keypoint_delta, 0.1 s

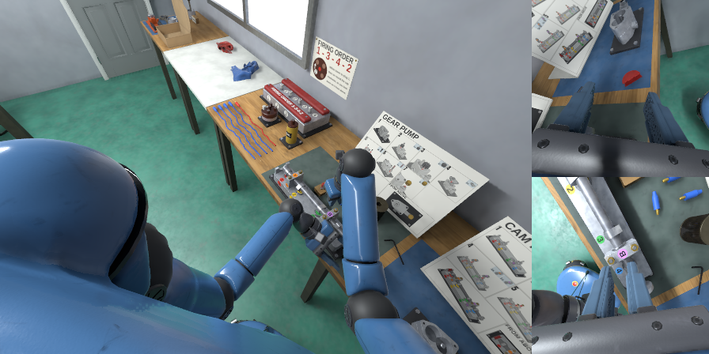R 220 631 411, 3 98 19, 97 -8 22, 20. L 243 728 261, 75 46 -48, -66 59 -46, 64. Base. Camera 846, 0 78 63, 100 0 0

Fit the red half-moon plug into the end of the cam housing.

R498499498502499503502498502 L527505476501483486499525522 B500500500
